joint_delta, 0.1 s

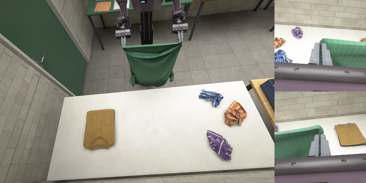R joints 10 -1 -5 126 14 -67 -11, 602 -216 1319, 93 -1 -37, -1 -100 0, 2. L joints 13 15 -9 125 -5 -67 22, 608 198 1320, 93 -1 -36, -2 -100 0, 4. Torso joints 943. Base. Camera 1338 -96 2014, -45 -5 -89, 5 99 -9

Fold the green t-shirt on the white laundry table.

R475490510469488505501498 L475495498467496508499498 B500500500
